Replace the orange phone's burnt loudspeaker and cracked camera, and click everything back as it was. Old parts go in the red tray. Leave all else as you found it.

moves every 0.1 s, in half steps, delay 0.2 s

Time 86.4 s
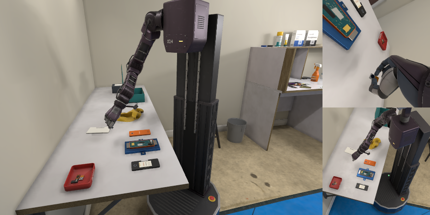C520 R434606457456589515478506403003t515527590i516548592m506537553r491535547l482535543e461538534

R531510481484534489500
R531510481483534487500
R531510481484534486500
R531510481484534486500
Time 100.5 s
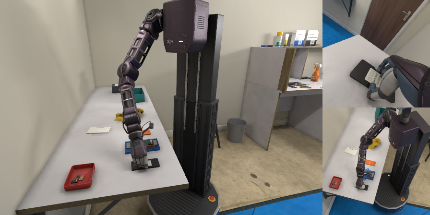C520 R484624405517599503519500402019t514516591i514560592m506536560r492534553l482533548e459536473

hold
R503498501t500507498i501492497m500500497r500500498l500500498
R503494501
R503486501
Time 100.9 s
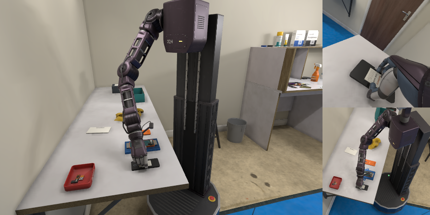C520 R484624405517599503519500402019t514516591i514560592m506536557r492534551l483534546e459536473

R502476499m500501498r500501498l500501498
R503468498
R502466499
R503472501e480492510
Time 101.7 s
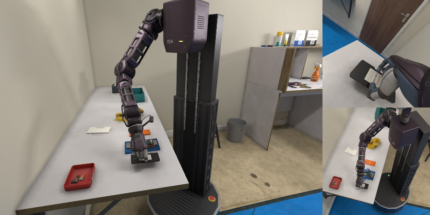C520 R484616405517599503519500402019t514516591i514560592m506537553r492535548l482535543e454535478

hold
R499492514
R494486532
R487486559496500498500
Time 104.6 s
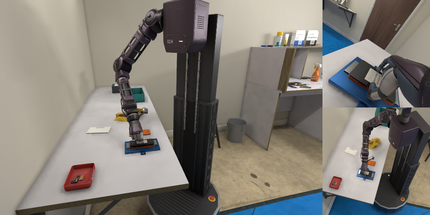C520 R477618440523597489519484403019t514517591i514560592m506537553r491535547l482535543e445533511

R499504503
hold
R501506502
R501506502
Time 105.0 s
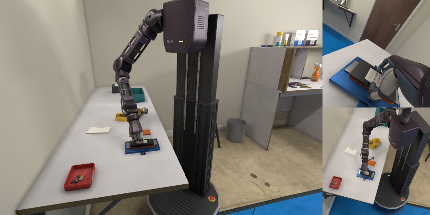C520 R477618440523597489519484403019t514517591i514561592m506537553r491535547l482535543e444533511

R501508502503500501500
hold
R503508501504500500500
R503508501507500500500
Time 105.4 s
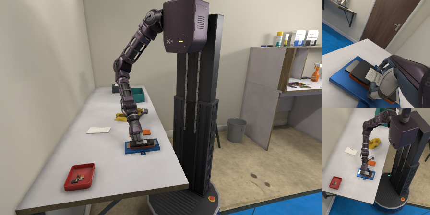C520 R477619441523597489519485403019t514518590i514562593m506537553r491535547l482535543e445533511

R503510501509500504500
R501512502511500503500
R501514502511500503500
R501516502511500503500
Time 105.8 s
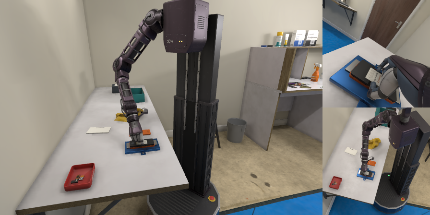C520 R477619440522597493519489402019t514518590i514562592m506537553r491535547l482535543e444533510

R501518502511500503500
R502520503
R500522504507500500500
R500524504
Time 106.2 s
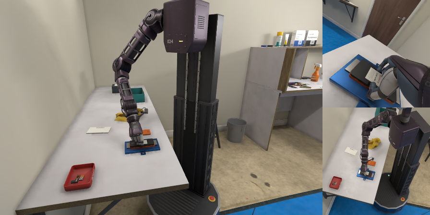C520 R477620440521598499519495402020t514517590i514561590m506537553r491535547l482535543e444533508

R500524504506500501500
hold
hold
R501518506
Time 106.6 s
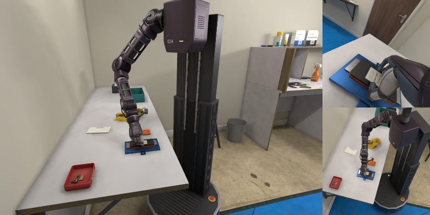C520 R477620440521598501519497402020t515516590i515561589m506537553r491535547l482535543e444533506

R500516504
R502512503
R502508503
R501504502
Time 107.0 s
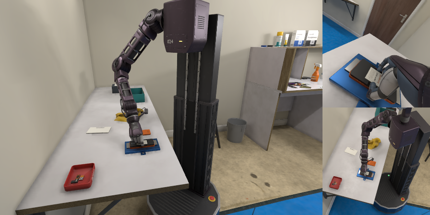C520 R477620440521598502519498402020t515516590i515561589m506537553r491535547l482535543e444533506

R501502502t500505499i501493500
R501498502503502501500t500502499i500498499
R503496501t500499499i500501499
Rt500496499i500503499
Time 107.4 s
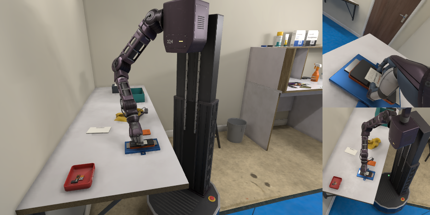C520 R477620440521598502519498402020t514516591i515560591m506537553r491535547l482535543e444533507

Rt499494500i499505499
Rt498494501i499506501m500499504r500500501l500500502
R501498497i499505501m500500505r500499505l500499503
R501492497t499498500m500500506r500500504l500499505
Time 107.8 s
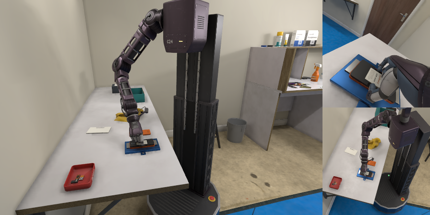C520 R477619440521598503518499402025t514513590i514564590m506537553r491535547l482535543e444533508

R499482503t500497502i499506505m500500505r500499502
R495474519t500492508i499508509m500500504r500498503
R492470540501498502500i500508509r500498503
R483478572499498503500i500504505l500500501
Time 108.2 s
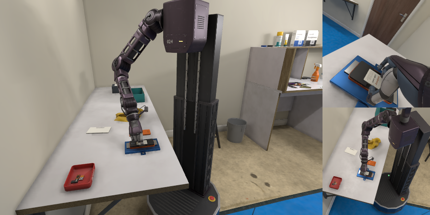C520 R476617441521598503518499402032t513509592i513571593m506537560r491535552l482533548e443532509

R477490596499500506500m500500501
R473496608t500499501r500501501
R473496608500500504500l501500501
R474500596500500504500
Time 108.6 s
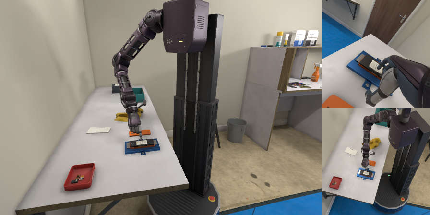C520 R472613456518598503519499402042t513502599i512577600m506537562r491533554l481533549e441527522

R481506575
R488514542501500502500l500499501
R496516517
R502514499
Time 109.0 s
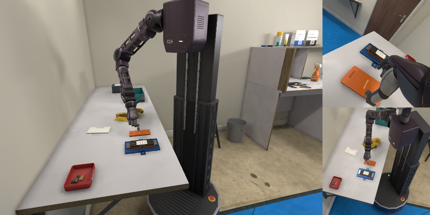C520 R467613475516599503519500402042t513501599i512577600m506537562r491534555l482533550e440520535

hold
hold
R502500499
hold
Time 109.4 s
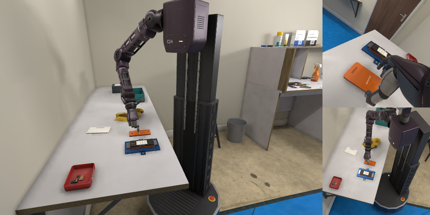C520 R467616475515599503519500402042t513501599i512577600m506537562r491534555l482533550e441521535

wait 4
R501500497
hold
hold
hold
R504508500
R507516500
R512524500
R512526500
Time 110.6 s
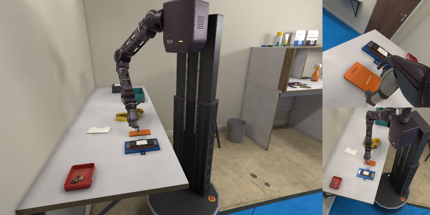C520 R467617475515599503519500402042t513501599i512577600m506537562r491534555l482533550e441521535

R509524499
R504516500
R502510499
R501508497
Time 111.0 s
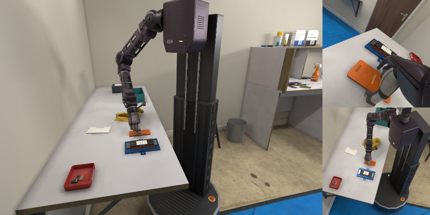C520 R469622475515599503519500402042t513501599i512577600m506537562r491534555l482533550e443525533

hold
hold
Rt500503498i500496495
Rt501513491i501489491
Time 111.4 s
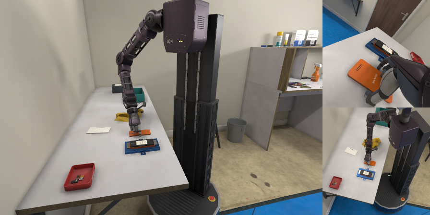C520 R469623475515599503519500402043t513501599i512577600m506537562r491534555l482533550e444526532

Ri501489492
R500498500t500508496i500496498
R500500500t498497504i500498502l501500499
Rt498499505i501494502m500500497r500500498l501500498
R502502499t499502504i501494501
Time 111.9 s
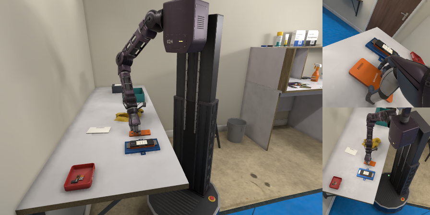C520 R469623475515599503519500402032t515510593i513572593m506537562r491534555l482533550e444526532

Rt500506500i501493498r500500497l501500498
Ri501493497m500500497l501500498
Rr500500498
Rm500500497r500500498l500500498
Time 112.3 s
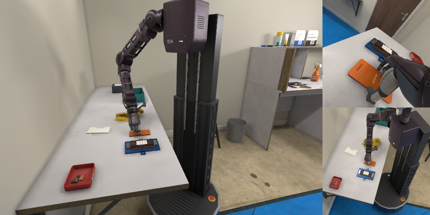C520 R469623475515599503519500402032t513508597i513570595m506537560r491534553l482533548e444526532

Rm500500497r500500498l500500498
Rr500500498
hold
R503500501t499506499m500500498r500501498l500501498
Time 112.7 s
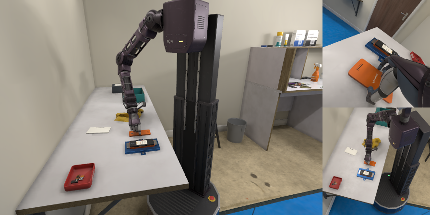C520 R469623475515599503519500402033t514508595i513570594m506537556r492533551l482533546e444526532

R503498501
R500492500
R500482500
R502472499m500501499r500501499l500501499
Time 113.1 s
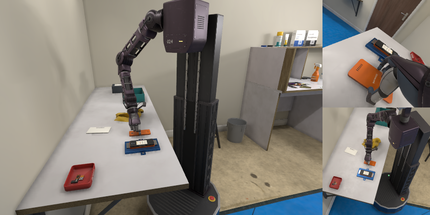C520 R469623475515599503519500402033t513508595i513570594m506537554r492534549l482534544e444526533

R503466498
R502470499
R502478499
R500488500t501507499r500501499
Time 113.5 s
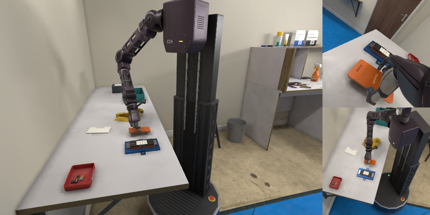C520 R469617475515599503519500402033t513508595i513570594m506538553r492535548l482535543e443523535

R502496499
hold
hold
R505490478
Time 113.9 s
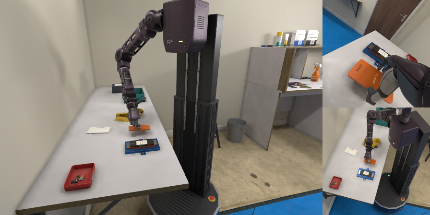C520 R469615476515599503519500402033t513508595i513570594m506538553r492536547l482535543e442521537

R508484453499500498500
R515484421497500495500
R517490398496500493500
R519496385495500491500
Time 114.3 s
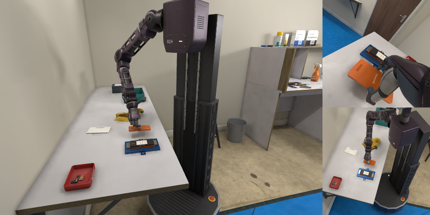C520 R470613470516599502519499402033t513508595i513570594m506538553r492536547l482535543e441522535

R519500390494500490500
R515504406495500491500
R510508433496500493500
R507510465
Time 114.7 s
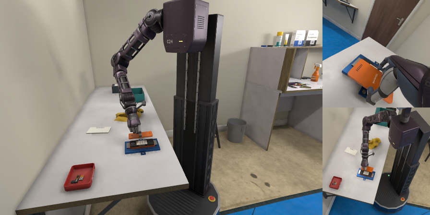C520 R474612447523597498519494402033t513508595i513570594m506538553r492536547l482535543e440527519

R504510488
hold
hold
hold
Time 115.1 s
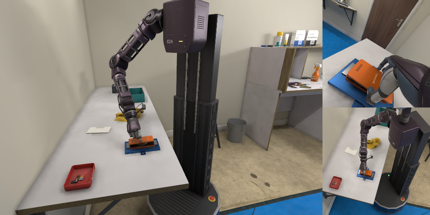C520 R475614440525597497519492402033t513508595i513570594m506538553r492536547l482535543e440529509

R501506502501498502500
R501512502
R502514499
R502510499
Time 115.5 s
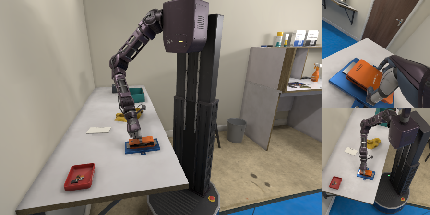C520 R475615441524597498519493402033t513508595i513570594m506538553r492536547l482535543e440529509

R502506499
R503504498
R505504497
R508504498
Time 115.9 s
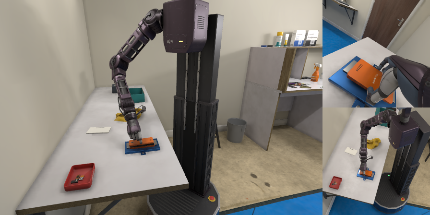C520 R475617441524597497519493402033t513508595i513570594m506538553r492536547l482535543e440530508

R511504495
R513504494
R511504495501498502500
R508504498502500503500
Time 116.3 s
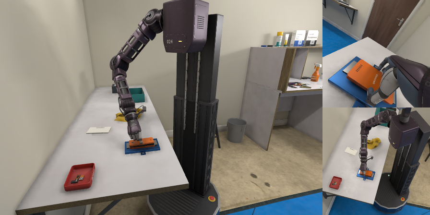C520 R476617440524597498519493402034t513507594i513569593m506538553r492536547l482535543e441530508

R505502497505500504500
R503502498508500505500
R503502498509500506500t502508500i500494499
R502504499509500506500
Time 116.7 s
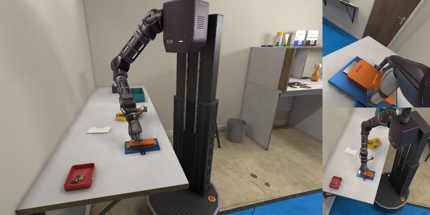C520 R476617440522598501520496402034t513507595i513569593m506538553r492536547l482535543e442532508

R500504500
R498504501
R498504501501500502500
hold
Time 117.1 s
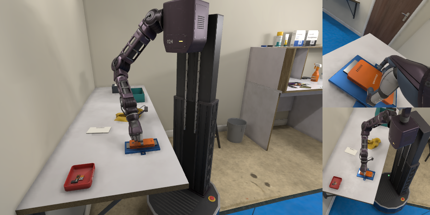C520 R476617440519598505520501402034t513507595i513569593m506538553r492536547l482535543e443532507

hold
R499506503
R499508503
R499512503
R499514503
R499516503
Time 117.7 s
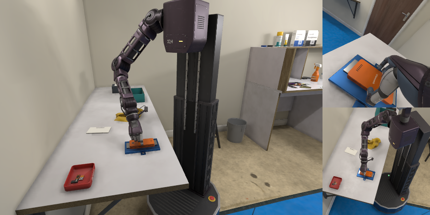C520 R476618440518598505520502402034t514507595i513569593m506538553r492536547l482535543e443532507

R501516502
R501516502t499508500i500493499
R499516503
R499516503
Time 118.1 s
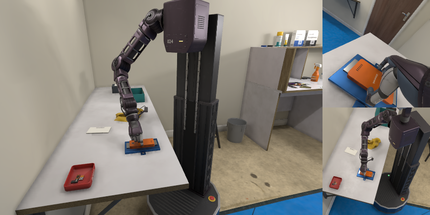C520 R476618440518598505520502402034t514507593i513569593m506538553r492536547l482535543e443532507

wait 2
R499514503
R499510503
R499508503
R499504503t500506501i501495500
R499502503t500502500i500498500
R499500503t501498501i500501501
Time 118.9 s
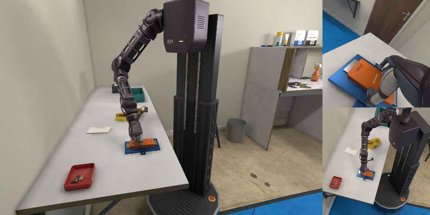C520 R476618440518598506520502402034t513507593i513569593m506538553r492536547l482535543e443532507

R501498502t500495503i500503504
R500496500t500493505i500505506
Rt499493506i500509509m500499504r500500503l500500502
R500498500t499496505i500508507m500498506r500499503l500499503
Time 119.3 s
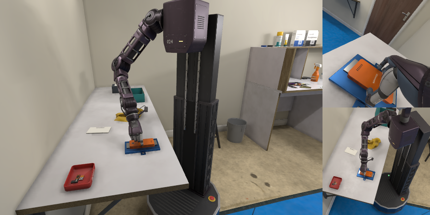C520 R476618440518598506520502402038t514504596i513571595m506538553r492536547l482535543e443532508

R502496499t499499503i500504503m500499507r500498506l500498505
R502492499i500499500m500500505r500499504l500499503
R502482499m500500504l500500503
R503472501498500501500t500498502i500502502r500500502l501500501
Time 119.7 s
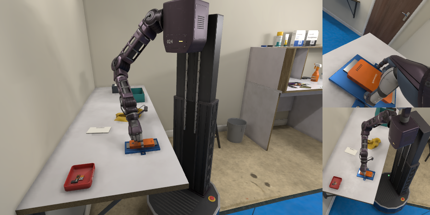C520 R476617440518598506520502402046t513499601i513580603m506536559r492534551l482533547e443532508

R506466501493500507500t502494503i500507503r500499503l501500502
R507466503483502515500t501495503r500500502
R509468504477502519500t500496501r500500502
R509468504472502524500l500500501
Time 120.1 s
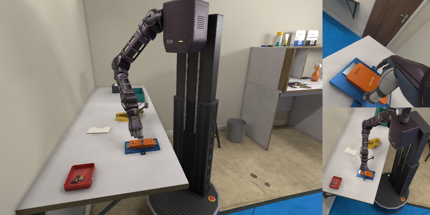C520 R476611440515599502520499402052t514495604i513584605m506536562r492534555l482533549e442531512

R509468504471502525500
R508470502471502525500
R507472503471502525500
R507472503472502527500
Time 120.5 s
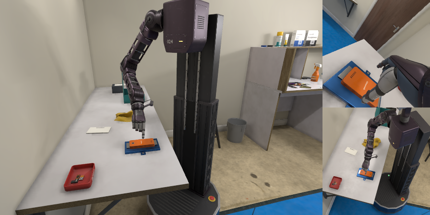C520 R477604440499598483520483403055t513493604i513585605m506536562r492534556l482533550e451535525

R509472504472504527500
R508472502472504527500
R508472502471502525500
R508472502472502524500
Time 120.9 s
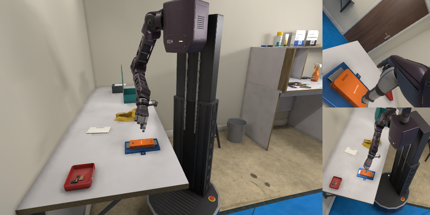C520 R478598441481591464522468408055t513493604i513585605m506536562r492534556l482533550e465539536

R507478503478502521500
R506484501483502518500
R502492499490502511500
hold
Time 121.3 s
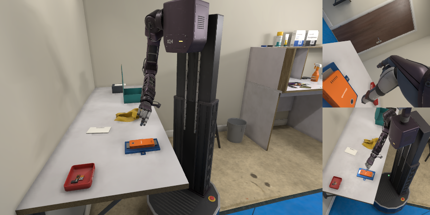C520 R478593441467579449527456414055t513493604i513585605m506536562r492534556l482533550e484541543

hold
hold
hold
hold
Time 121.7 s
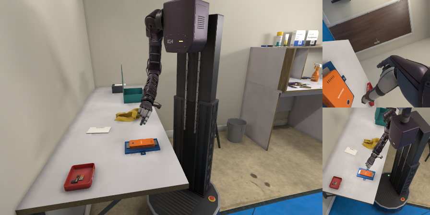C520 R478592441464577447528455415055t513493604i513585605m506536562r492534556l482533550e491541544

hold
hold
hold
hold
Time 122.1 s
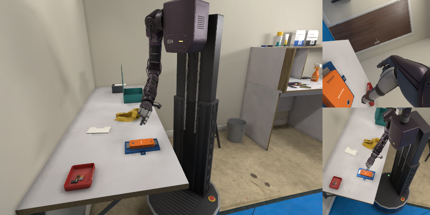C520 R478592441464577447528455415055t513493604i513585605m506536562r492534556l482533550e491541544

hold
hold
hold
hold
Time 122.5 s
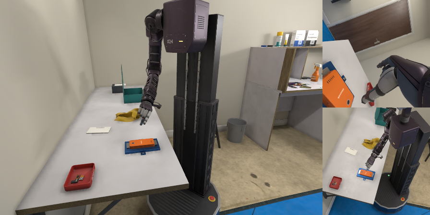C520 R478592441464577447528455415055t513493604i513585605m506536562r492534556l482533550e491541544

done
